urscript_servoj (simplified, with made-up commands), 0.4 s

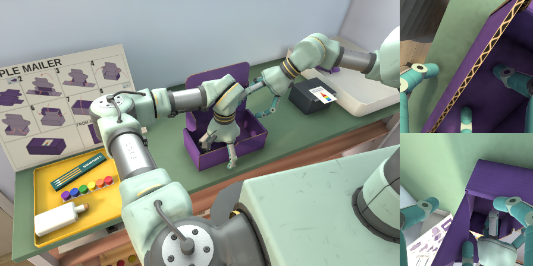R joints 83 44 -82 103 -100 67 51, 534 -90 124, 17 60 -78, -97 26 0, 87, tips 0 -51 146, 44 25 146, -45 29 147. L joints 83 19 -92 104 -128 104 122, 432 25 19, -5 -2 -100, 35 94 -3, 84, tips 0 50 147, 44 -25 147, -43 -25 146. Torso joints 317. Base. Camera -54 230 665, 67 -18 -73, -26 -97 0
right: servoj([1.4452, 0.7749, -1.4245, 1.7955, -1.7533, 1.1751, 0.8954])
right: rq_move(99)
right: set_thumb([0.000, -0.051, 0.146])
right: set_index([0.044, 0.025, 0.146])
right: set_middle([-0.045, 0.029, 0.147])
left: servoj([1.4403, 0.3232, -1.6122, 1.8164, -2.2346, 1.8229, 2.1331])
left: rq_move(104)
left: set_thumb([0.000, 0.050, 0.147])
left: set_index([0.044, -0.025, 0.147])
left: set_middle([-0.043, -0.025, 0.146])
set_torso([0.317])
set_base([0.000, 0.000, 0.0000])

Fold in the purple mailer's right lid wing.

right: servoj([1.4263, 0.7441, -1.4135, 1.7640, -1.7995, 1.1058, 0.8923])
right: rq_move(100)
right: set_middle([-0.046, 0.025, 0.147])
left: servoj([1.4175, 0.3165, -1.6212, 1.7795, -2.2184, 1.8139, 2.1074])
left: rq_move(87)
left: set_thumb([0.000, 0.049, 0.147])
left: set_middle([-0.056, -0.032, 0.147])
set_base([0.000, 0.000, 0.0002])
